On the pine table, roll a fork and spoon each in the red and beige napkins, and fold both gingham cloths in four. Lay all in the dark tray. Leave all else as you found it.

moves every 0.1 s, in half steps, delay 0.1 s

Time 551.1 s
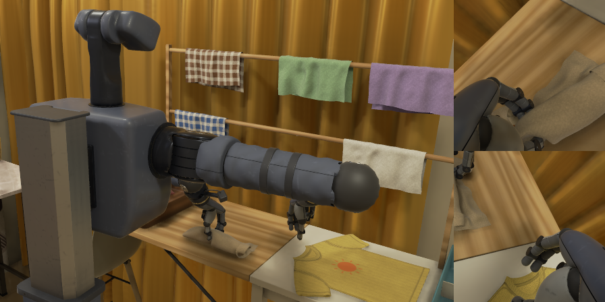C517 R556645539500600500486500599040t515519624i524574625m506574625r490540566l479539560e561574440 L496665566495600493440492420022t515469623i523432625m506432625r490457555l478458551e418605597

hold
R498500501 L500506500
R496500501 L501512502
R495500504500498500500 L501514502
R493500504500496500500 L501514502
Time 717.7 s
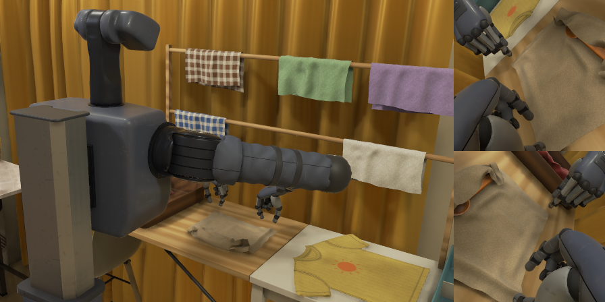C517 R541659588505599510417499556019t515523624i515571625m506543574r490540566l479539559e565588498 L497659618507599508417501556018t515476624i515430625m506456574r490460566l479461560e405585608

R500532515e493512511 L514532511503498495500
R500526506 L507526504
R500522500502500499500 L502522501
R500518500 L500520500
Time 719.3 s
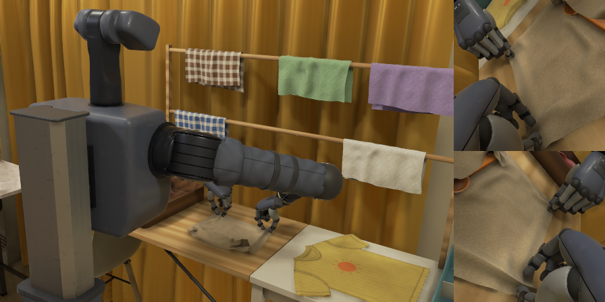C517 R540670592506599514417497556001t515534622i517558622m506543571r491540563l479539557e563594502 L501670620510599510417503555000t516463621i516443622m506456571r491460563l479461557e410594604

R494502502t501504500i500497500m500500497l501501498 L503500497m500500497l500500498
R494502502t500504500i500497500m500500497r500500497l500501498 L504500499t500497500i500503500m500500497r500500497l500500498
R495502504t500504499i500496499m500500497r500500497l500500498 L504502499t500495499i500504499m500500497l500500498
Rt500505499i500495499m500500497l500500498 L503502497i500505499m500500497r500500497l500499498
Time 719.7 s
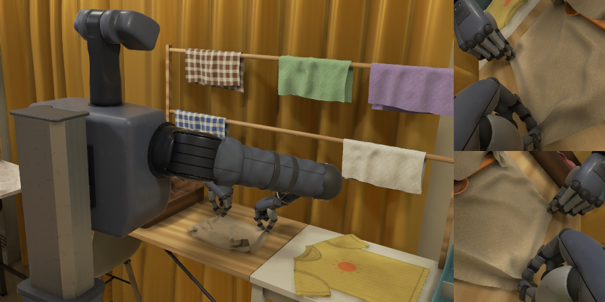C517 R539670593505599514417497556000t516539621i517554622m506543567r491540560l479541554e562594502 L502670620511599510417503555000t516461621i517445622m506456568r491460560l479460555e411594604

R497502503m500500497r499501498l500500498 L503502497i500504499m500500497l500499498
R495502504t501506499i501495499r499501498l500501498 L504502499t501494499i501505499m500500497r499499498l500499498
R495504504i501494498m500501498 L504502499i501506498m500499498
R495504504t501507498r500501499 L503502497t501493498m500499498l500499499
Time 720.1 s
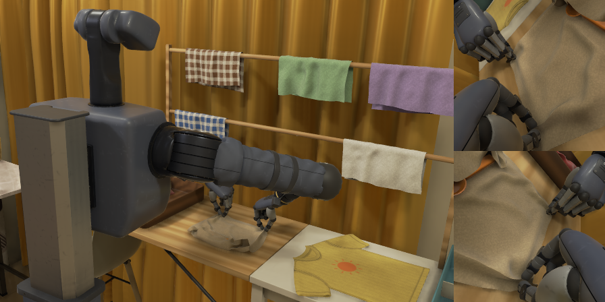C517 R539670593505599514417497556000t515539622i517553623m506543564r490541557l479541552e562595503 L503670619511599510417503555000t516460622i517446623m506456564r490460558l479459552e411594604

Rt501508498i501493498m500501499l500501499 Lt501493498i501507498r500499499l500499499
Rm500501499r500502499
Lr500499499
Rt501509497i501492497 Lt501492497i501508497r500498499
hold
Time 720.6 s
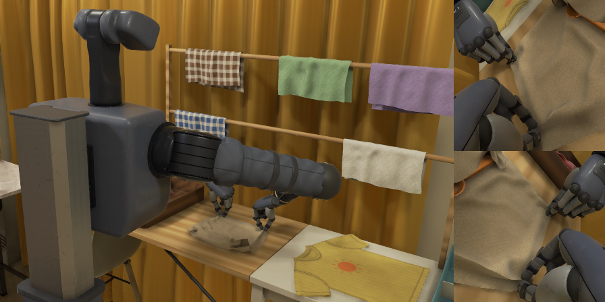C517 R538670594505599514417497556000t515539623i517553623m506545562r490543556l478542551e562595503 L503670619511599510417503555000t515460622i517446623m506455562r490458556l478458551e411594604

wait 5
R501502502498500499500 L503500503501500502500
R504498505 L504496507501500504500
R507494508499500496500 L505492509503500503500t501494498i501505498
R507488510499500496500t501507498i501494498 L505488511503500503500t500498500i500501500
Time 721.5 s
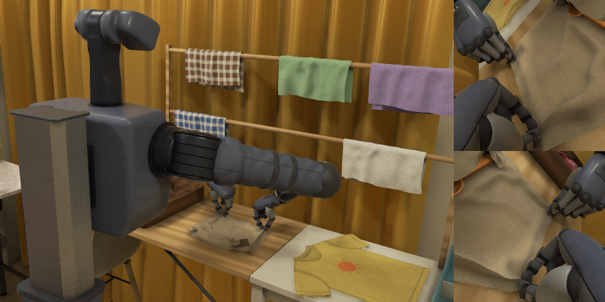C517 R539670594506599512417498556000t515539623i517553623m506545562r490543556l478542551e562594504 L504670620509599511417502555000t516460622i517446623m506455562r490457556l478458551e413594604

R508488512t500502500i500498500 L508488512t500499500i500500501m500500501r500500501
R508488514499500498500t500501500i500499500m500500501l500499501 L508490514502500499500m500500502l500501501
R508490514501500498500t500502500m500499502r500500501 L508492514i500502500
R507490510i500498499 L508490512502500499500t500498500r500501501
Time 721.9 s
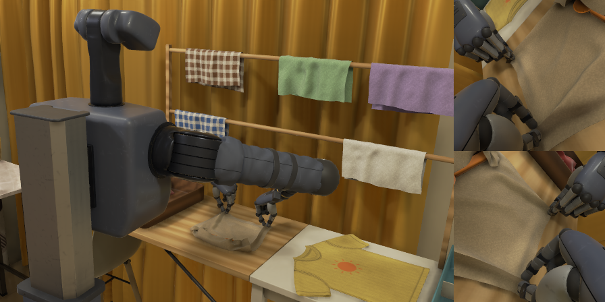C517 R541667597508599512417500556000t515539623i517554624m506545563r490543556l478542551e561593506 L505667622508599512417500555000t515460623i516445624m507455564r490457557l478458551e415592603

R503488503502500499500r500500501l501500501 L504486505504500499500m500501501l501500501
R499484498504500499500m500500501r500500501 L499484498i500502499
R497480497e507480496 L496482495501500498500t500497499i500503499
R496478495e507480496 L496478495501500498500
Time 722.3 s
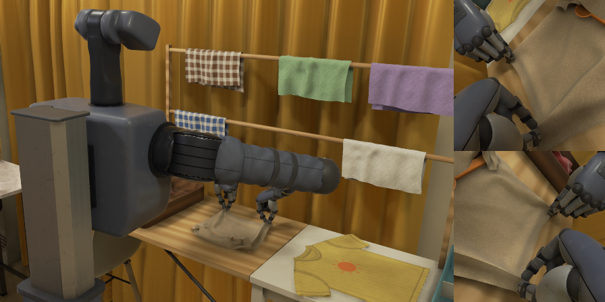C517 R541665598509599514417500556000t515539623i516554624m506544564r490543557l478541552e562592506 L506664623509599514417500555000t515460623i516445624m507456565r490458558l479459552e415591603

R496476493501500498500 L494476495
R495476491 L495476491502502499500
R493476492502500499500 L495476491
R493476490502500499500 L493476490502500499500
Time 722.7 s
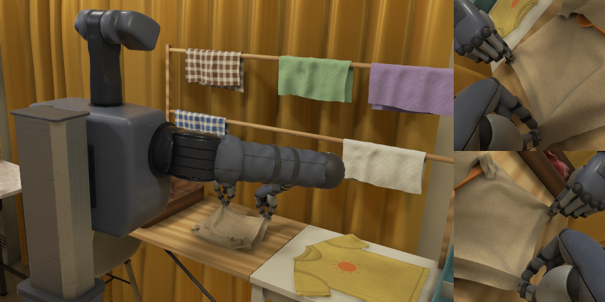C517 R540659596510598515417500556000t515539623i516554624m506544565r490543558l479541552e563588504 L505659622510598515417500556000t515460623i516445624m507456565r490458558l479459552e412587605

R490474486504500499500 L489474485503500497500
R486472481503500497500 L486470481503500497500
R484468476505500496500 L484468476505500496500
R481466472507500496500 L481468472505500496500
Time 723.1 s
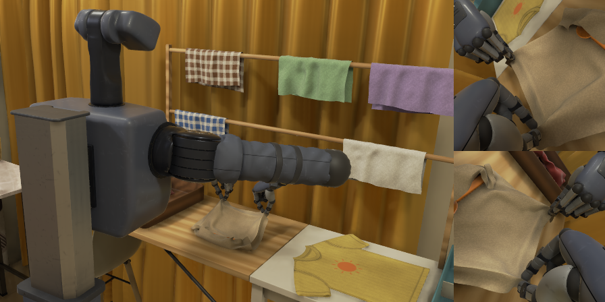C517 R538653593512598518417500556000t515539623i516554624m506544565r490543558l479541552e565585499 L503653618512598518417500556000t515460623i516445624m507456565r490458558l479459552e407581608

R481470470505500496500 L481470470505500496500
R482474474505500496500 L481474472505500496500
R485482479 L485480479503500497500
R492486486502500499500 L490486486
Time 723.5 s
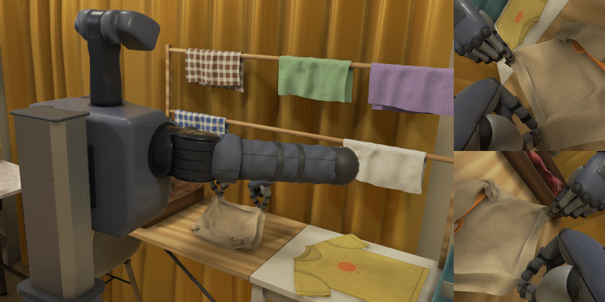C517 R534647587515596522417500556000t515539623i516554624m506544565r490543558l479541552e568581492 L499647612515596522417500556000t515460623i516445624m507456565r490458558l479459552e400573609

R496492493 L496494493500500500500
hold
hold
hold
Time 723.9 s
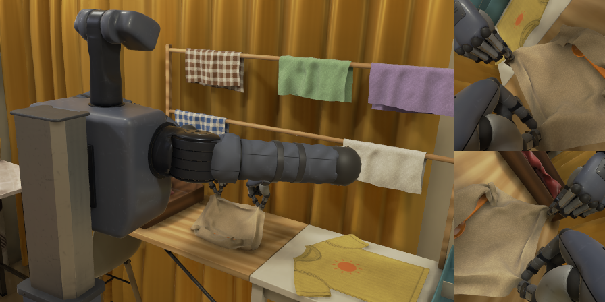C517 R533645586515596523417500556000t515539623i516554624m506544565r490543558l479541552e568580490 L498645611515596523417500556000t515460623i516445624m507456565r490458558l479459552e398571610

hold
hold
R497498497502500499500e501492498 L497498497502500499500
R493496492 L493496492
R488492483503500497500 L487492483503500497500
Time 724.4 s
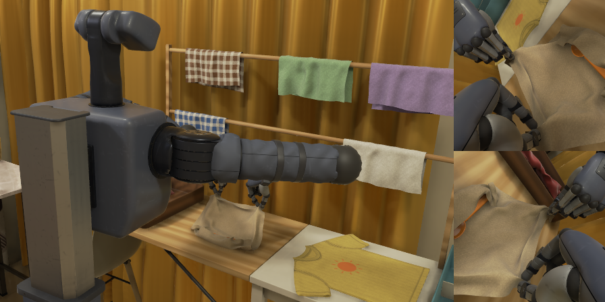C517 R533645585515596523417500556000t515539623i516554624m506544565r490543558l479541552e568579490 L498645611515596523417500556000t515460623i516445624m507456565r490458558l479459552e398570610

R484490476505500496500 L482490476505500496500
R481488470505500496500 L481486470507500496500
R479486467505500496500 L480486468507500496500e488448495
R479488465507500496500 L478488467505500496500t500497499i500504499
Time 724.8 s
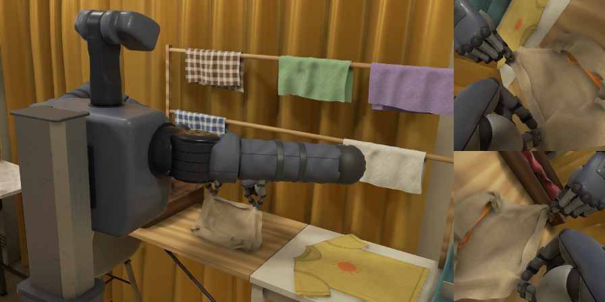C517 R529643580518595527417500556000t515539623i516554624m506544565r490543558l479541552e569578485 L494643605518594527417500556000t515460623i516445624m507456565r490458558l479459552e395564610

R477490465507500496500 L477490465505500496500
R478492467507500496500 L478494467507500496500i500503499e499452490
R481494470505498496500 L478496469505500496500i501504499e488476495
R481500472505498496500 L481500470503500497500i500503499e473516506
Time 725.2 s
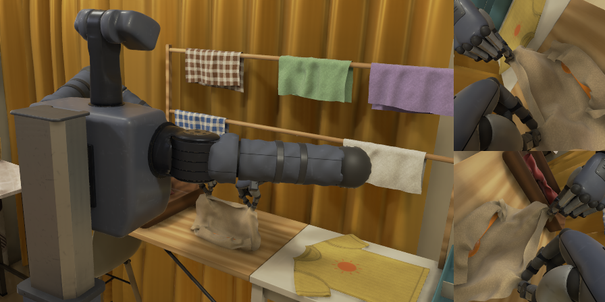C517 R525641572521592532417500556000t515539623i516554624m506544565r490543558l479541552e570577477 L489641598521592532417500556000t515460623i516446625m507456565r490458558l479459552e395552608

R482504476505500496500 L483504472505500496500e457558515
R482506476505500496500 L482506476505500496500e448586516
R482508476505500496500 L483508478505500496500e453590510
R482510476505500496500 L482510476505500496500e459584504
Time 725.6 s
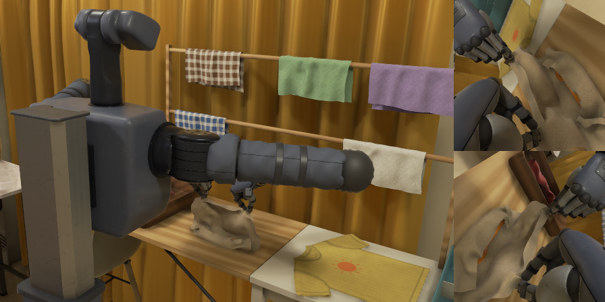C517 R521641567524590536417500555000t515539623i516554624m506544565r490543558l479541552e569577472 L485641593524591535417500556000t515460623i516446625m507456565r490458558l479459552e386563610

R484512476505500496500 L484512476507500496500
R486512475503500497500 L485512477505500496500e473570494
R485512477505500496500 L485510479505500496500e476564490
R485516479505500496500 L485516479505500496500e476564489
